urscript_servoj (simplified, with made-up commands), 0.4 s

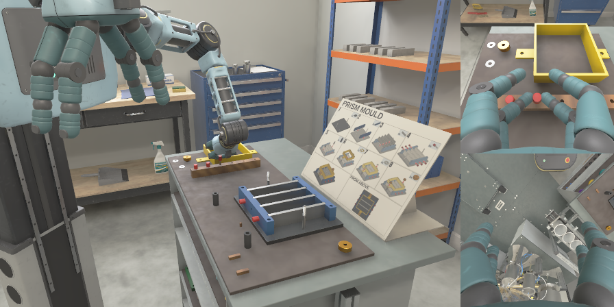R joints -43 133 60 104 -59 89 138, 429 -195 456, 0 0 -100, 0 100 0, 112, tips 19 -66 131, 19 66 131, -19 66 131, -19 -66 131. L joints 52 81 -111 103 -124 91 86, 129 556 87, -58 57 -58, 70 71 0, 29, tips 18 23 131, 19 -23 131, -19 -13 129, -19 12 129. Torso joints 890. Base. Camera 709 -457 539, -44 82 -37, 89 46 -3
right: servoj([-0.7548, 2.3136, 1.0405, 1.8153, -1.0284, 1.5616, 2.4128])
right: rq_move(0)
right: set_thumb([0.019, -0.066, 0.131])
right: set_index([0.019, 0.066, 0.131])
right: set_middle([-0.019, 0.066, 0.131])
right: set_ring([-0.019, -0.066, 0.131])
left: servoj([0.9135, 1.4205, -1.9424, 1.8060, -2.1704, 1.5948, 1.5026])
left: rq_move(189)
left: set_thumb([0.018, 0.023, 0.131])
left: set_index([0.019, -0.023, 0.131])
left: set_middle([-0.019, -0.013, 0.129])
left: set_ring([-0.019, 0.012, 0.129])
set_torso([0.890])
set_base([0.000, 0.000, 0.0000])

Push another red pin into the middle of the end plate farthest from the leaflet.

right: servoj([-0.7556, 2.3148, 1.0406, 1.8135, -1.0284, 1.5614, 2.4120])
left: servoj([0.9681, 1.4951, -1.8894, 1.9833, -2.1839, 1.6427, 1.0211])
left: set_index([0.019, -0.023, 0.132])
left: set_middle([-0.019, 0.001, 0.123])
left: set_ring([-0.019, -0.001, 0.124])
